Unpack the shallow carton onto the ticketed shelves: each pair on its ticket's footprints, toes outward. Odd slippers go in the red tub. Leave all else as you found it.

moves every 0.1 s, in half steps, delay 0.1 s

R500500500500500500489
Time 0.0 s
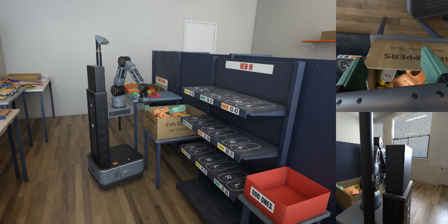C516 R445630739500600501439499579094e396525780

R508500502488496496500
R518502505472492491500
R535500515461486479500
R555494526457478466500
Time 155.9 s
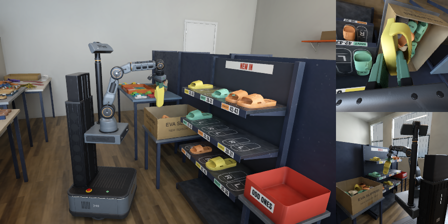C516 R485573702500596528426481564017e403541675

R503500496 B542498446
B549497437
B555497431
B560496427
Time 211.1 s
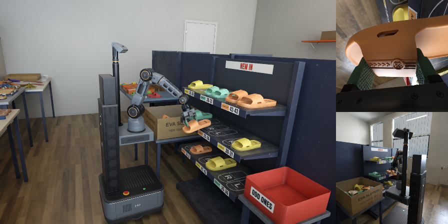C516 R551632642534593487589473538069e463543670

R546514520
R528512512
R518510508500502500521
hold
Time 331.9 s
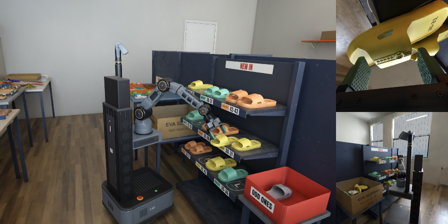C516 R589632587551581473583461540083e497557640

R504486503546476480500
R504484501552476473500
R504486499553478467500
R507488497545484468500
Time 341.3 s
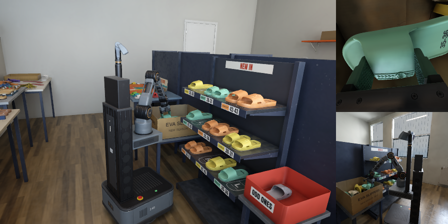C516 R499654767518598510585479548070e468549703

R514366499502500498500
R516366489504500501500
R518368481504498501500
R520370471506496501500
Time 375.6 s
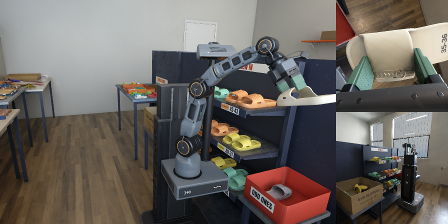C516 R619531449547581464510455411070e542539510

E662500
E655500
E641500
E619500
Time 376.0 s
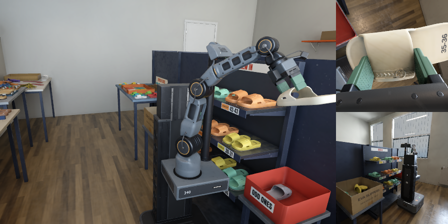C516 R619531449547581464510455411070e542539510

E590500
E556500
hold
hold
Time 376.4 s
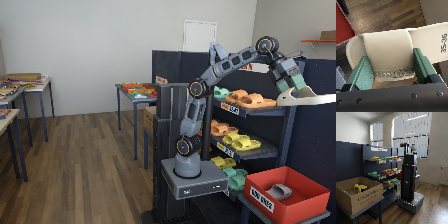C516 R619531449547581464510455411070e542539510

hold
hold
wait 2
R509512507495484505500
R522524513491468509500
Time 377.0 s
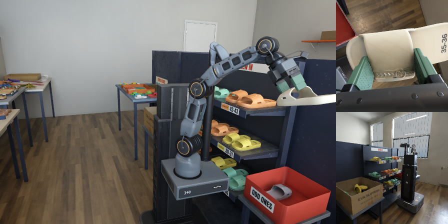C516 R619531449547581464510455411070e542539510

R531536520488454514500
R536546525484444516500
R538552529480434519500
R539556531478430519500
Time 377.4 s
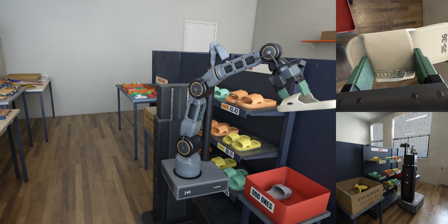C516 R625539453549583472541450424070e542539511

R537558533480428517500
R535558533480426517500
R533560534478426517500
R533562532478428515500
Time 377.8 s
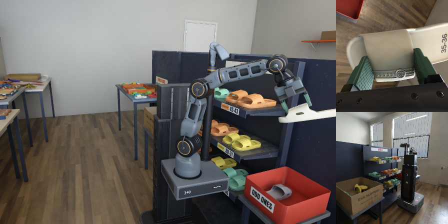C516 R633551461549586486579449466070e543539510

R531562534480428515500
R529564532480426515500
R529564532478426515500
R527564533478426513500
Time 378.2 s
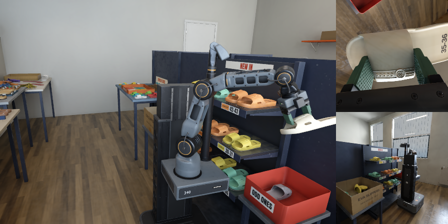C516 R640565468543590498588458521070e547540509

R529564532478426513500
R531566530476426514500
R532566530476426514500
R532566530476426514500
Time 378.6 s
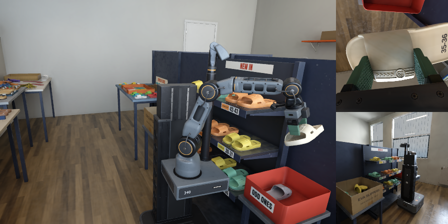C516 R647579475533594504566475571070e554542508

R534566529478426513500
R534566527478426513500
R536566525478426513500
R536564525478426515500
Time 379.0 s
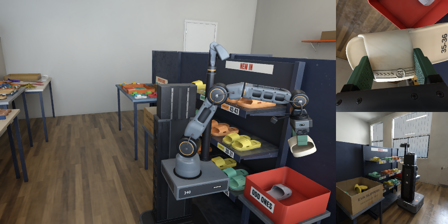C516 R654594481521598502518494598070e563546507

R536566525480426515500
R536566525482426517500
R534564525482426517500
R534564524484426518500
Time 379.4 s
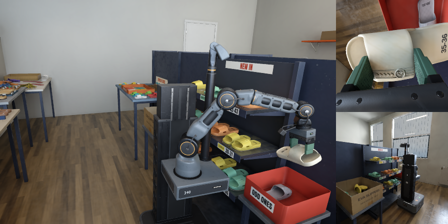C516 R662609486510599496463508592070e575552508

R534564524484426518500
R534564524487424520500
R534564525487424520500
R534564525487426520500
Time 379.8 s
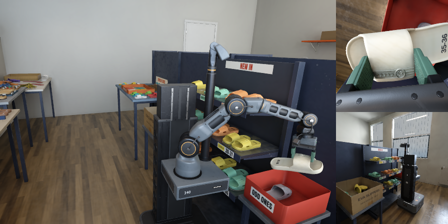C516 R669623492500599487418508557070e586561510

R532568526487426522500
R532570526487426522500
R532576526489428522500
R530584526489432522500
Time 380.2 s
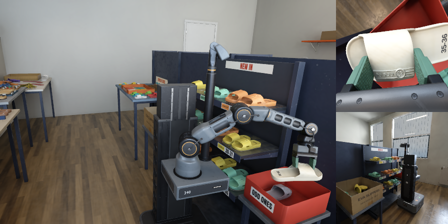C516 R676638497495597476400495504070e596572514

R523596521492446517500
R516604516495464511500
R507604507497482507500
R502598502
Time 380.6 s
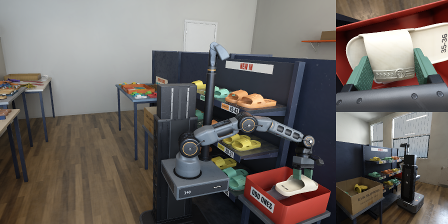C516 R681658502494594468408482465070e604585518

R500582500
R498562500
R498532500
hold
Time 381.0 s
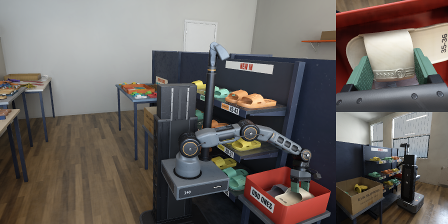C516 R682676502493594467409481462070e607595518

R500498500
hold
R500504500
R502522498
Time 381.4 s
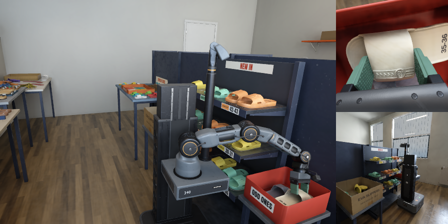C516 R682678502494594467409481463070e607596518

R504540497498500498500
R502544498
R500536500
R502526500
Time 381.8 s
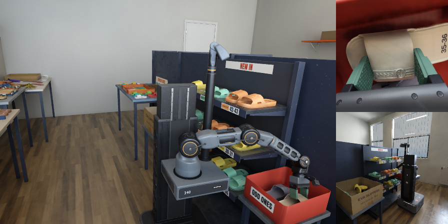C516 R682685502494594466409481463070e609601518

R502518500500500500522
hold
hold
hold
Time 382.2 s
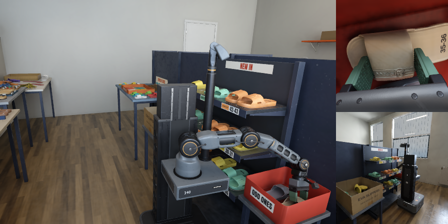C516 R682689502494594466409481463077e609604518

R498500500
hold
hold
hold
R501472508
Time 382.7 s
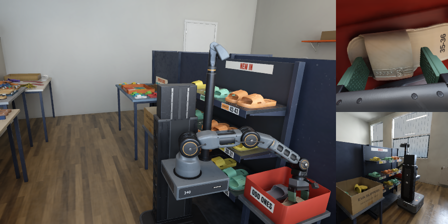C516 R682689502494594466409481463092e609604518

R502442516
R497416505500502500500
R488402486500506500500
R479388469500508500500
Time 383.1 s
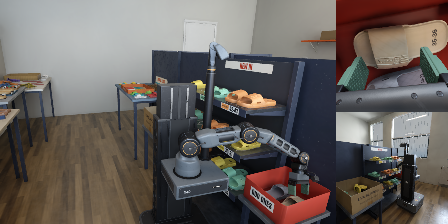C516 R682678503494594466409481463092e608597519

R470386458500510502500
R460390445502514502500
R455394436502516500500
R450398432502518500500
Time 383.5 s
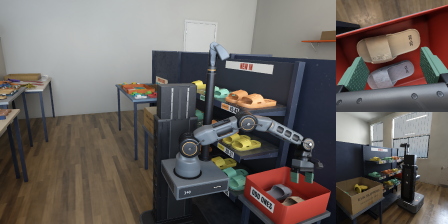C516 R676654495491594467406481470092e600579515

R445402429502520498500
R443406425499522496500
R441406426499522494500
R439408426499524492500
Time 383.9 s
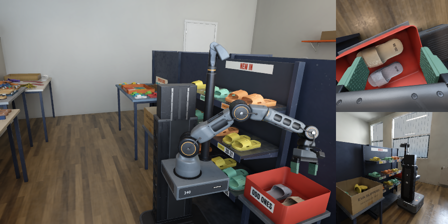C516 R665633479489595469403484484092e589564508

R437408426497526492500
R437408428495528491500
R437406428495528491500
R436404430494528489500
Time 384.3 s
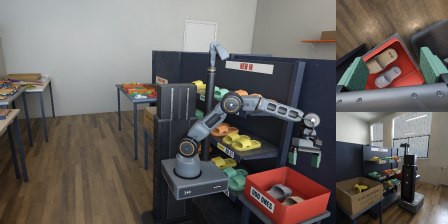C516 R651613463490595470401490503092e576554504

R436404430494528487500
R432404433492528487500
R430404435490528487500
R431404439490526487500
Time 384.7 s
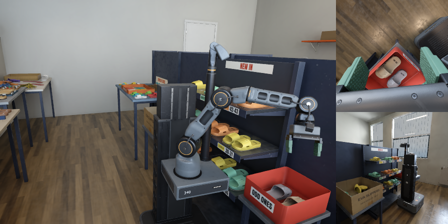C516 R637592448492594468403500524092e565548502

R427404442488526488500
R423406444488526488500
R422406448486524488500
R425414454486522488500
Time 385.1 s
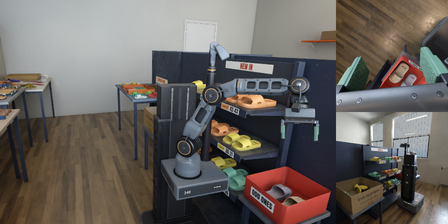C516 R622571436495592461410513542092e556544501

R432424461488520490500
R443440470491518493500
R456456478493512495500
R476478489495506497500
